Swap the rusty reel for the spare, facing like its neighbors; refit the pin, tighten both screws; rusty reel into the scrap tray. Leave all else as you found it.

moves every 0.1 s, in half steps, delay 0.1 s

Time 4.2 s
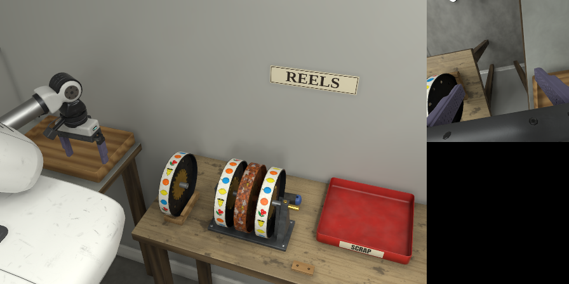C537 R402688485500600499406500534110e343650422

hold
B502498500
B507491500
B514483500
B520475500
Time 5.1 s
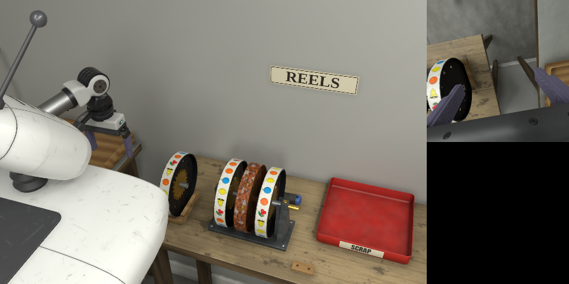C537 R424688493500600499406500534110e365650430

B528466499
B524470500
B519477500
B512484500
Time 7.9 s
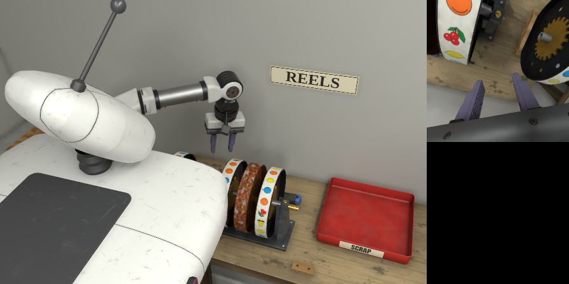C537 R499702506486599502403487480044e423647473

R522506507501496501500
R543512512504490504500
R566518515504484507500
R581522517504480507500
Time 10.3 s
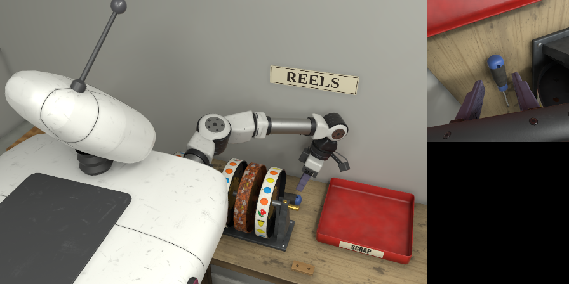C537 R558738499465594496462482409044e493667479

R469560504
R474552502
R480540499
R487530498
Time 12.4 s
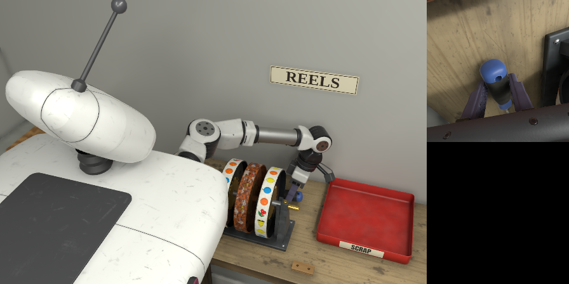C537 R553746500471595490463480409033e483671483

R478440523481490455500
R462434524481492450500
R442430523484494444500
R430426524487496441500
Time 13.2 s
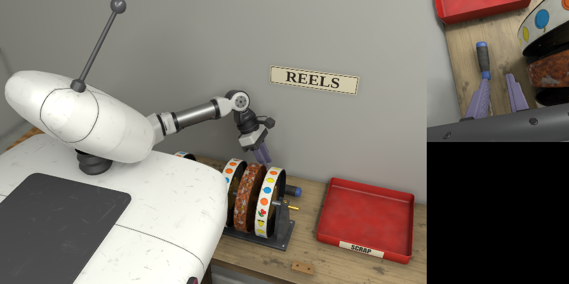C537 R531718510546584470459490409021e426679481

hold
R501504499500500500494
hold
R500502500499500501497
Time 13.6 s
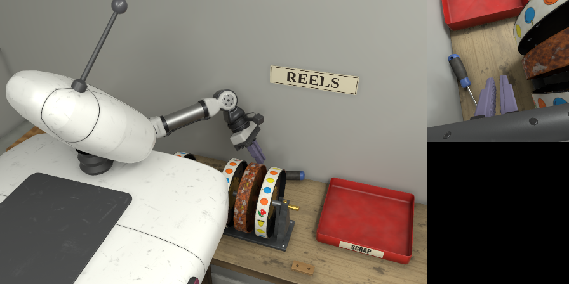C537 R531718509548583470459491409007e426679481

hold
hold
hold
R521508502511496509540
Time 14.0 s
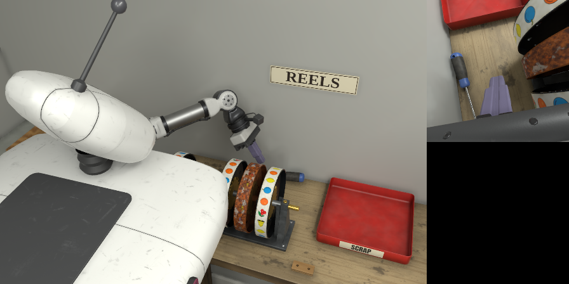C537 R531718509547583469459490409000e426679481

R544516506522492521540
R561522507530490530540
R568524508535488533538
R572524510540488531500
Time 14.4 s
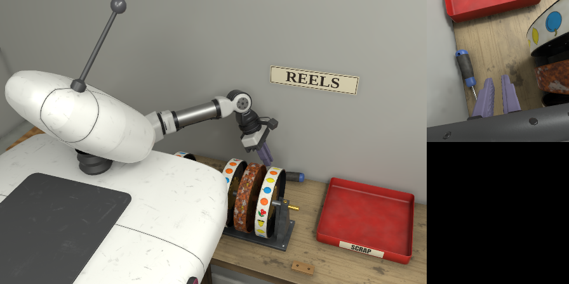C537 R540722511534593487465499406027e440668484

R572522510540486531500
R569520510540486531500
R566518510540486529500
R558514509534490523500
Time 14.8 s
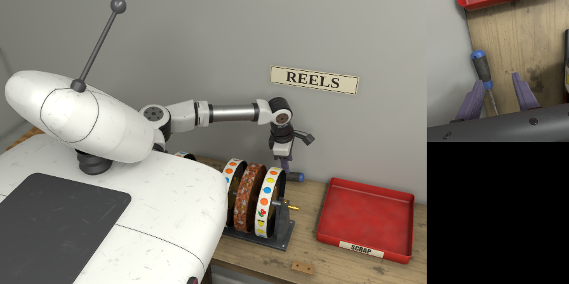C537 R555727513511598517472520406044e465657484

R544510506528492518500
R522506504515494511500
hold
hold
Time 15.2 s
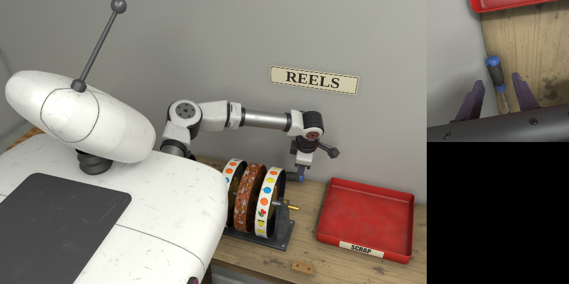C537 R563729514499594533474532409044e477655481

R500500500
R499502501500502500472
R483510508501502499500
R462518518503502494500
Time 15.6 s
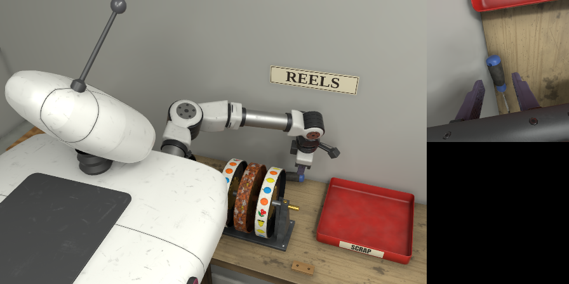C537 R563729515499594533473532409044e475655482

R444526530503502492500
R432532535503504492500
R429536535505504490500
R431536534505504490500
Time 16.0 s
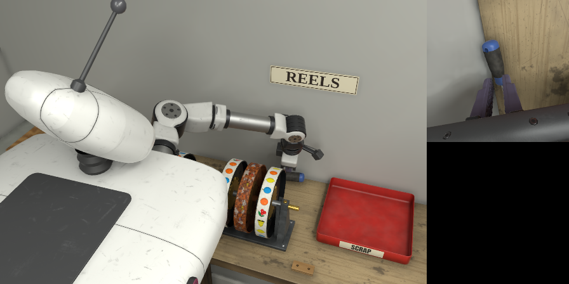C537 R550735521505593536473536411016e460657484

R442534532503502492500
R458532528503502494500
R476538525
R489546524
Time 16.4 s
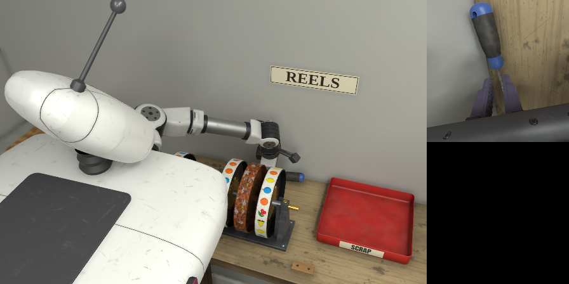C537 R539743527511592538474540412016e450661484

R498544521
R502534514500500500484
R502520509
R501510504
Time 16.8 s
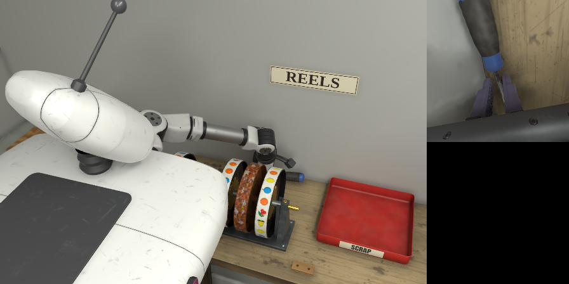C537 R539751531511592538474540412016e451666486

hold
hold
hold
R493500493497514500500
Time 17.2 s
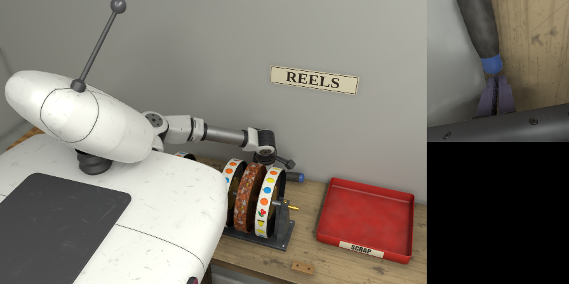C537 R539752532511592538474540412005e452666486

R485498487496526501500
R481498488496532504500
R486498491496534504500
R486500494496534501500
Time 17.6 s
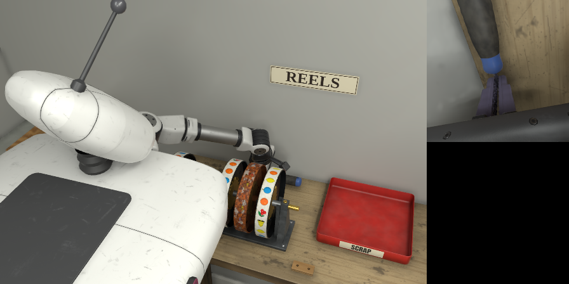C537 R536751529516593533457537418005e445665485

R486500494496534501500
R485500495499534501500
R487500498499532501500
R493500498499520499500
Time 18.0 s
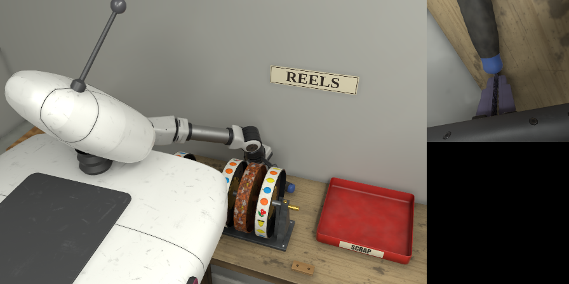C537 R533752528523594526437535431005e439667484

R497500500499506499516
hold
R500496500
hold
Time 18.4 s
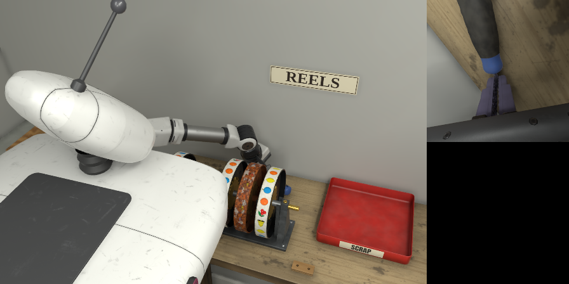C537 R532751528525594524433535434016e438667484

hold
hold
hold
hold
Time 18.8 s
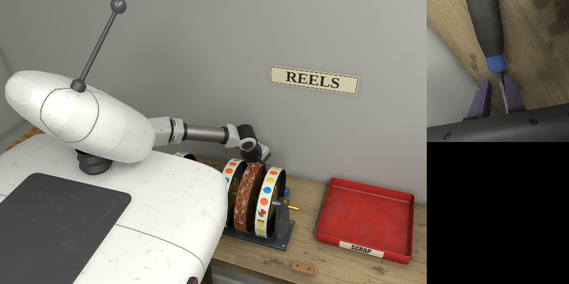C537 R532751528525594524433535434021e438667484

R496482493
R492464488499502501523
R496456484498504504500
R508460482495506507500
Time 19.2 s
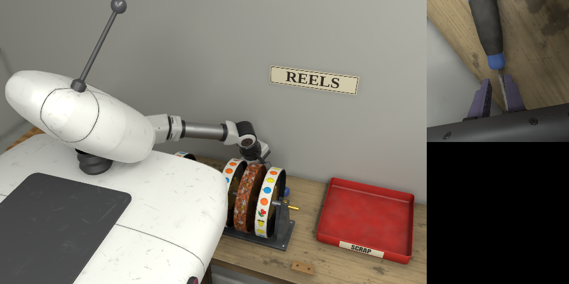C537 R531745526524594523432533435028e437663483

R522466477490510512500
R534470472484514515500
R547468462482512516500
R556466457482508516500
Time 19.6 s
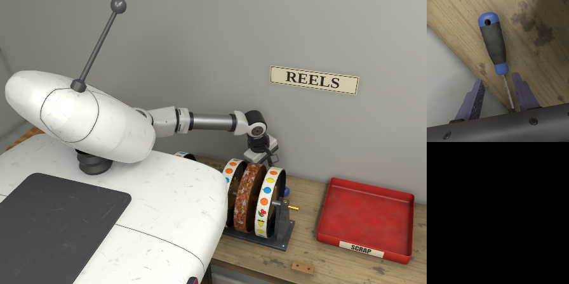C537 R538738520516598512424520438044e446660484

R556466457487500515500
R550470462491494514500
R541476468495492510500
R531482474495492507500
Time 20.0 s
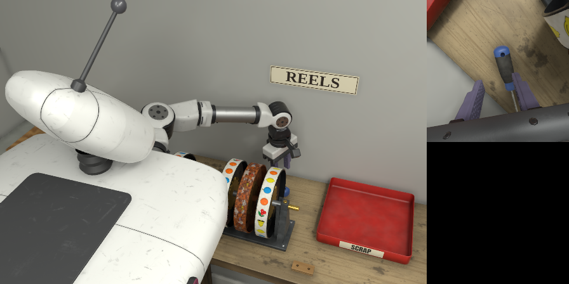C537 R549731511506600504424507435044e460657484

R518490487
hold
hold
hold
R489522500499500499500
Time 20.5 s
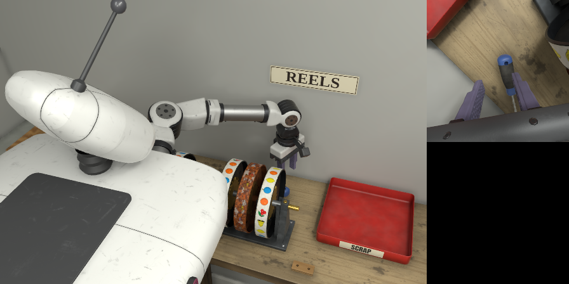C537 R551730510504600503425505434044e463657484

R479546501497500494500
R477564502497500494500
R482568501497500494500
R490564501
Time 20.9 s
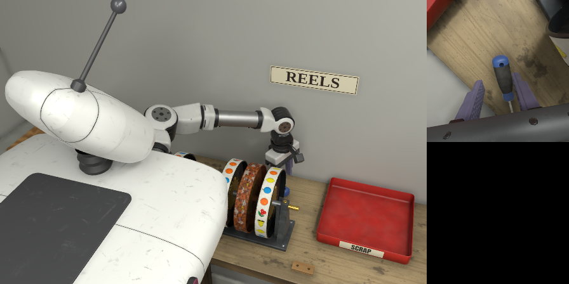C537 R547740510507600502425507434044e458663485

R496556501
R500544500
R503530500
R500516500
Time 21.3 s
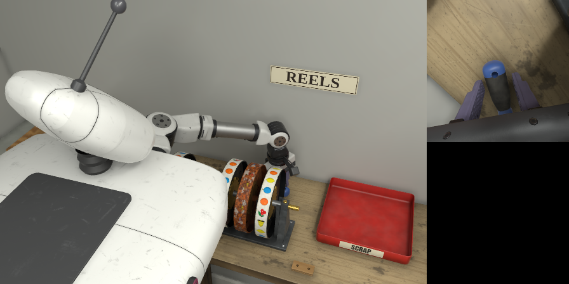C537 R547751510509600501426507434044e458668486

hold
hold
R500500500500500500460
R501500501500500500460
R501500501500500500460
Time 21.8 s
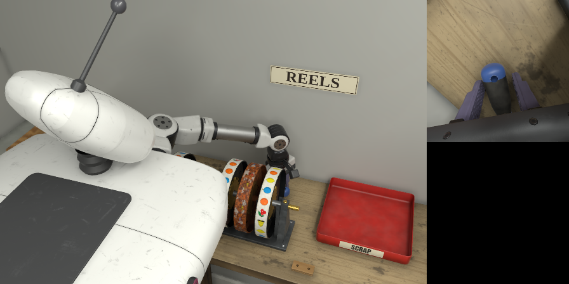C537 R547752510509600501426507434043e458669486

R500500500
R500500500500500500467
hold
R500500500
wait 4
R498478504496496493504
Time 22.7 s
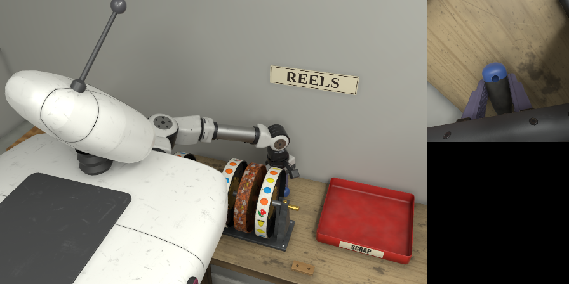C537 R547752510509600501426507434032e458669486

R494452508491492484500
R486432521483484472500
R481420526473478459500
R472412526465478450500
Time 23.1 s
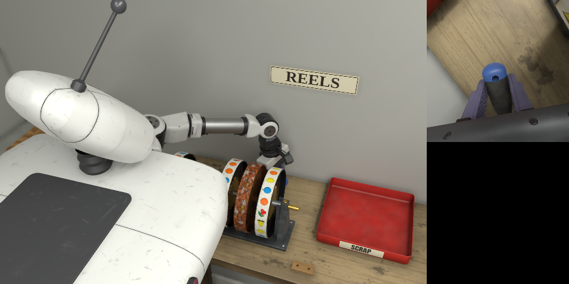C537 R544739513529595491436512425032e445670486

R461408520461480446500
R450412514460484442500
R444416508460488442500
R440426506460490442500
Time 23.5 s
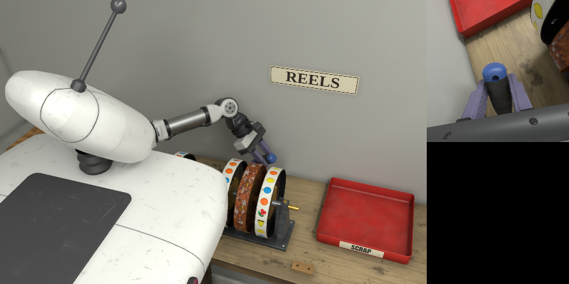C537 R534720517566570472451512414032e423684480

R440434506461492443500
R440446506461494443500
R443458506461496443500e473598459
R450474505465496450500
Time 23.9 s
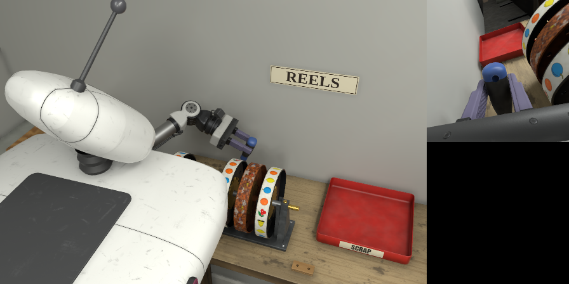C537 R521708518589526463460505408032e413705471

R460488504472498461500
R477506502483500475500
R490520501492500488500
R497516500
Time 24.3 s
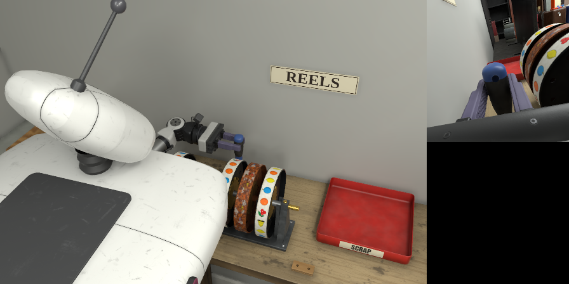C537 R516708519592501462462500408032e413718466

R500508500500500500500
hold
hold
R499512501505500517500
R494514503513500534500
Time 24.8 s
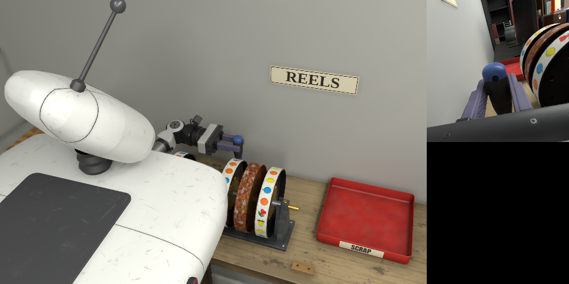C537 R515708519592501462462500408032e412716467

R488518505519500547500
R487518507520500555504
R488518505520500557500
R490518504522500556504e494386520
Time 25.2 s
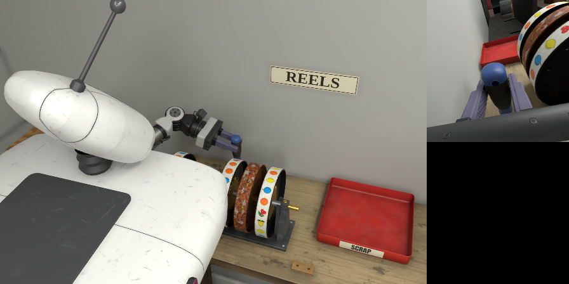C537 R513709520586536465462501407032e408698470

R490518504523500558500e504386516
R491516505523500558500
R493516504523500558500
R494514503523500558500
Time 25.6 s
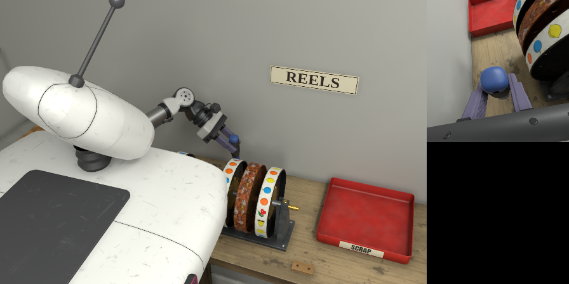C537 R511712521561575475462501408032e411676474

R497514503523500558500
R499512501522500556500
R500512500523500555500
R500512500523500555500e572430507
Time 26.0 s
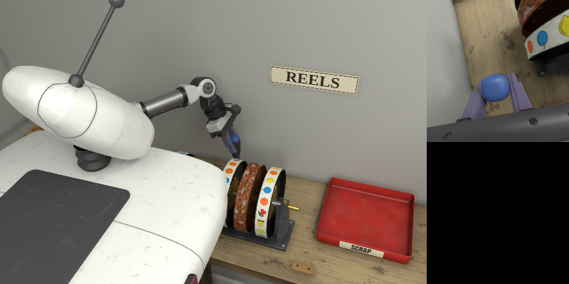C537 R511712521532594487462500408032e421656476

R500512500521500549500e566462510
R499512501517498539500e553488514
R499512501509498524500e532498511
R499510501504500510500e513500505
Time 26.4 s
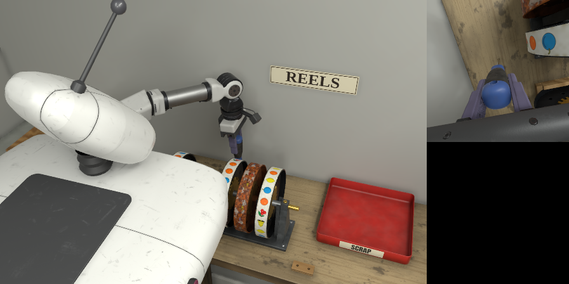C537 R511713521501600500462500407032e431651478

hold
hold
R497488500500504503490
R495464494500512503500e496500498
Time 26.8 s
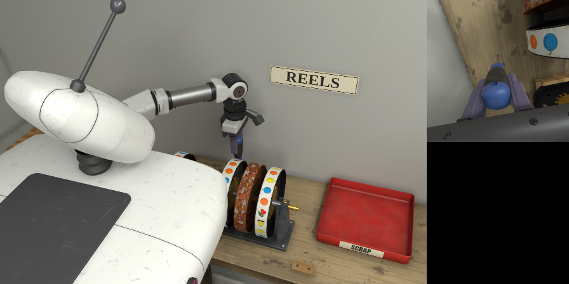C537 R510712521500600500461500408032e432651478

R489442483499530499500e485508498
R481436471497548497500e476500492
R475428461496566498500e472488485
R472420452496580498500
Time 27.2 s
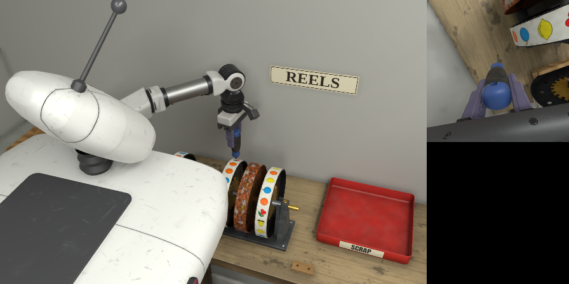C537 R508701516501600499438499421031e427650476

R467414443494592497500
R463412439493596495500e471478478
R464418438490592493500e473484479
R468430442489584491500
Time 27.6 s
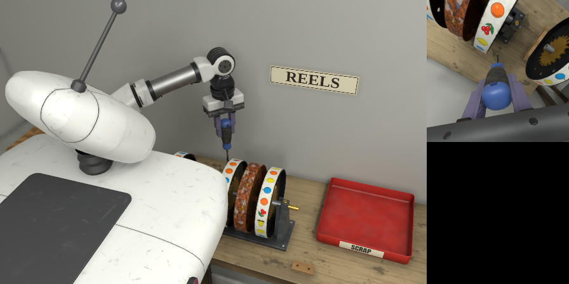C537 R500682504502600494403500477031e420647471

R474446451489572491500
R480458461490562493500e489500494
R486472470492548491500e490498495
R490486477493536493500e489494491
